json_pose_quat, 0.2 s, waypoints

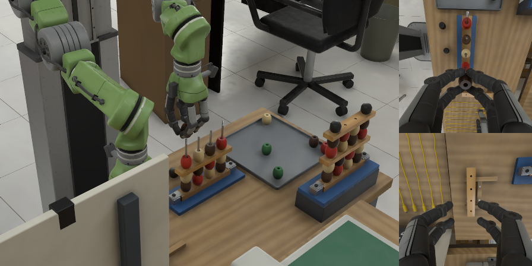R 552 -273 130, 0 0 -100, -1 100 0, 45, tips 18 -30 147, 18 31 146, -18 31 146, -18 -31 146. L 471 -57 212, 0 0 -100, 100 1 0, 1, tips 18 8 146, 18 -8 146, -18 -8 146, -18 8 146. Base. Camera 1361 -853 1019, -60 57 -57, 67 74 3
{"right": {"position": [0.552, -0.273, 0.130], "rotation": [0.001, 0.004, -1.000, 0.002], "gripper": 0.045, "thumb": [0.018, -0.030, 0.147], "index": [0.018, 0.031, 0.146], "middle": [-0.018, 0.031, 0.146], "ring": [-0.018, -0.031, 0.146]}, "left": {"position": [0.471, -0.057, 0.212], "rotation": [0.001, -0.703, -0.711, -0.002], "gripper": 0.001, "thumb": [0.018, 0.008, 0.146], "index": [0.018, -0.008, 0.146], "middle": [-0.018, -0.008, 0.146], "ring": [-0.018, 0.008, 0.146]}, "base": [0.000, 0.000, 0.000]}

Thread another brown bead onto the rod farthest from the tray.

{"right": {"position": [0.553, -0.273, 0.130], "gripper": 0.046}, "left": {"position": [0.471, -0.056, 0.204], "index": [0.018, -0.009, 0.146]}}
